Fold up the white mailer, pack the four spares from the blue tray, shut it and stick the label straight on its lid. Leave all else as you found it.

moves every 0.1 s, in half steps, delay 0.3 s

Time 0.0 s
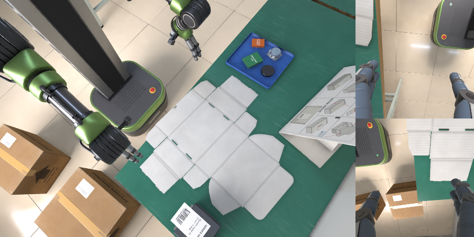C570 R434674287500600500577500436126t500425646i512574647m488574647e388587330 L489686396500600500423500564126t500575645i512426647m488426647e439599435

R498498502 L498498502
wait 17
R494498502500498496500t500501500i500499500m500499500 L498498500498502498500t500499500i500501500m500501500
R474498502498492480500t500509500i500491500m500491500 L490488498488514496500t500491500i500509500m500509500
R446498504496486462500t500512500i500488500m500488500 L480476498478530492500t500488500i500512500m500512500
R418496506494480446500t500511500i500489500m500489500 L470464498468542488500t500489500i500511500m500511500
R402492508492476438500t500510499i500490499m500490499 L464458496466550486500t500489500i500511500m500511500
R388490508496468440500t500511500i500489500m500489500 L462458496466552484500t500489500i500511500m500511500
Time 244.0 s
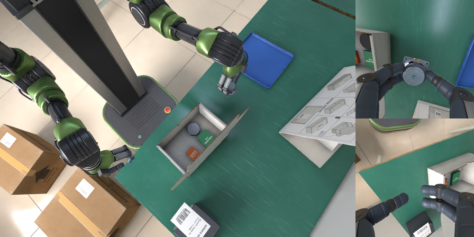C570 R436680273543590513570458558019t500481629i512518631m488518630e366635338 L530677340498598481568515572038t500528645i512473646m488472646e460634399

L376494389488504502500
L378498389488504504500
L382506396488504504500
L392516404490504502500
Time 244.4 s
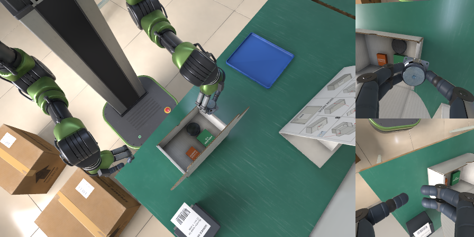C570 R436680273543590513570458558019t500481629i512518631m488518630e367635338 L510675322497597475568520570038t500528645i512473646m488472646e458634397

L412534422504502500500
L436554440530502496500
L462574462548500492500
L480592478552500490500
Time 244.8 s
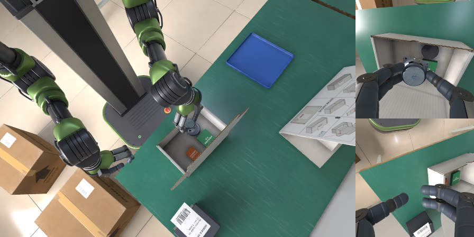C570 R436680273543590513570458558019t500481629i512518631m488518630e367635338 L491676304496595470570525567038t500528645i512473646m488472646e457633391

L492598490540500492500
L496590498524500496500
L498570504
L498550506
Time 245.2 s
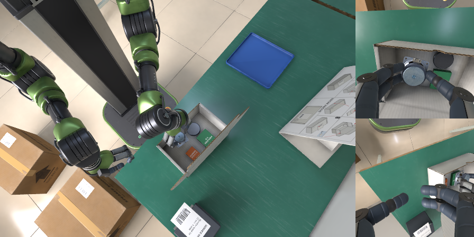C570 R436680273543590513570458558019t500481629i512518631m488518630e367635338 L483687296499599490571508570038t500528645i512473646m488472646e457628374

L500532504
L500522502
L502514502t500496499i500503499m500504499
L500506502t500500501i500501500m500501500
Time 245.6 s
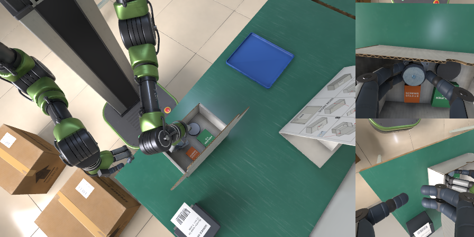C570 R436680273543589513570458558019t500481629i512518631m488518630e366635338 L482700296500600501571499571038t500528645i512473646m488472646e457624366

Lt500502500i500498500m500498500
Lt500503500i500497500m500497500
Lt500503499i500496500m500496500
L500498502t500504500i500495500m500496500
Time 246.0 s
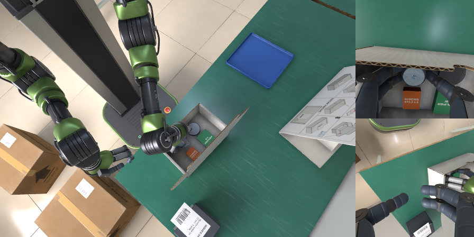C570 R436680273543589513570458558019t500481629i512518631m488518630e366635338 L483704296500600501571499571039t500528646i512473646m488472646e458624365

Lm500498500
hold
Lm500499500
Lt500501500
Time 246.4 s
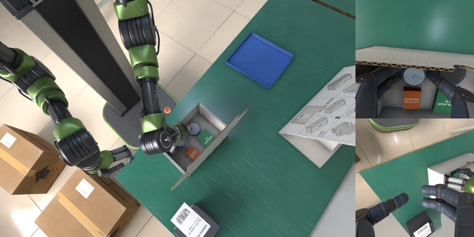C570 R436680273543589513570458558019t500481629i512518631m488518630e366635338 L482703296500600500571500571046t500532645i512469646m488468646e457624365

hold
hold
hold
hold
L502500504
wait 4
R518486500500510494500t500492500i500508500m500508501 L500454502
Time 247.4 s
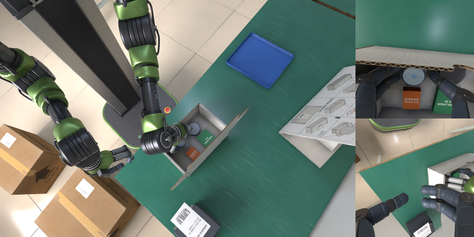C570 R436680273543589513570458558019t500481629i512518631m488518630e366635338 L483704296500600500571500571050t500534646i512467646m488467646e458624365

R536474498498520490500 L500410502496500500500
R552462496498528486500t500493500m500507500 L502380504482500504500
R556460496498530484500m500503500 L508382510466500506500
R558458494498530484500 L526398514454500512500
R558458494500530484500 L548414516448498514500
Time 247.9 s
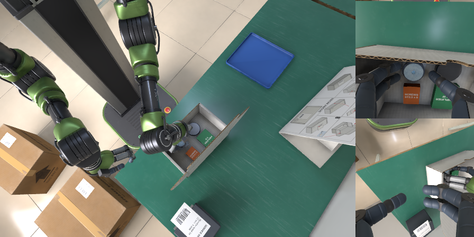C570 R439678272545588511571456555030t500476629i512523631m488523631e367635338 L483698296500600500571500571050t500534646i512467646m488467646e457625367

R558458494500532484500 L578430518452498520500
R556460494500530484500 L602444520458496522500
R552464496498528484500 L614456520466496524500
R546468496498524486500 L610466520470496522500
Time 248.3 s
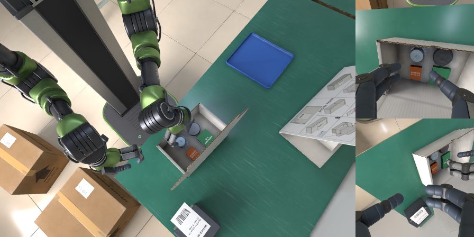C570 R448672271554584502576451543035t500473629i512526631m488526631e369635335 L486680296495597478570519569050t500534646i512467646m488466646e457630381

R534474498498520490500 L588476516478496516500
R522482498500514492500 L560482512484498510500
R512490500 L532490508
hold
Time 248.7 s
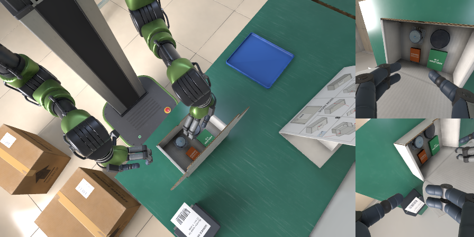C570 R457665270561579492577444530035t500473629i512526631m488526631e372635332 L503672299484589457564542564051t500534646i512467646m488466646e462632387

hold
L500498500
hold
hold
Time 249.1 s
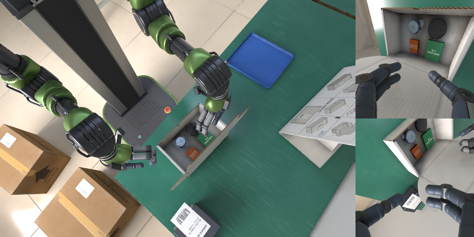C570 R461663269563577488577442526035t500473629i512526631m488526631e374635331 L511670300480585451562550561051t500534646i512467646m488466646e465632388

R498498502
B499501500
B492506500
B481513501
B472520502
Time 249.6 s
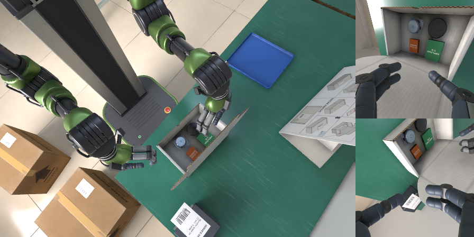C570 R461663269563577488577441526035t500473629i512526631m488526631e374635331 L511670300480585451562550561051t500534646i512467646m488466646e465632388

B471520502
B480514501
hold
hold
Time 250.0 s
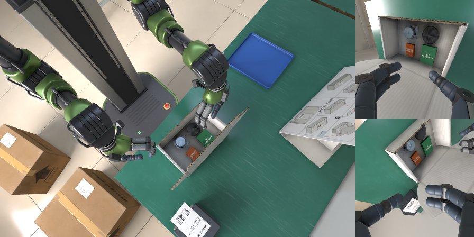C570 R459663279563577489577441526035t500473629i512526631m488526631e372635339 L510670310481585451562549561051t500534646i512467646m488466646e463632396

hold
hold
hold
hold
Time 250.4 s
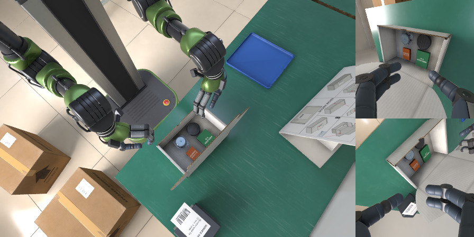C570 R459663284563577488577441526035t500473629i512526631m488526631e372635345 L509670315481585451562550561051t500534646i512467646m488466646e463632402

hold
hold
hold
hold
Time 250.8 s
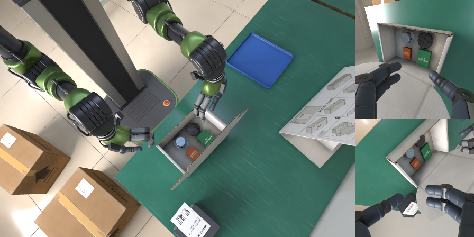C570 R459663283563577488577441526035t500473629i512526631m488526631e371635344 L509670315481585451562550561051t500534646i512467646m488466646e463632402

hold
hold
hold
Lt500502501i500497501m500498501
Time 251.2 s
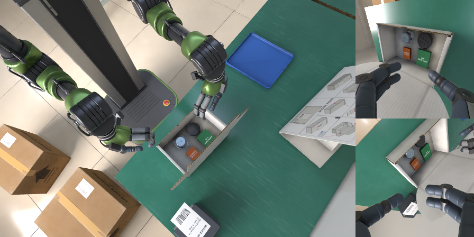C570 R459663283563577488577441526035t500473629i512526631m488526631e372635344 L509670314480585451562549561051t500534646i512467646m488466646e463632402

Lt500512503i500488503m500488503
Lt500524503i500475503m500479503
Lt500531500i500466500m500467500
Lt500528497i500474498m500470497
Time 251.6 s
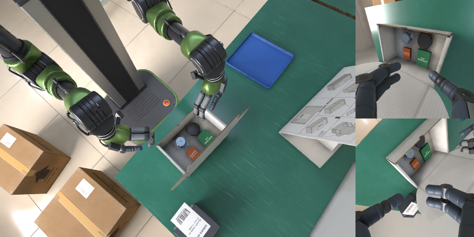C570 R459663283563577488577441526035t500473629i512526631m488526631e372635344 L509670315481585451562550561053t500536646i512466647m488465647e463632402

Lt500519497i500482497
Lt500510498m500491498
hold
hold
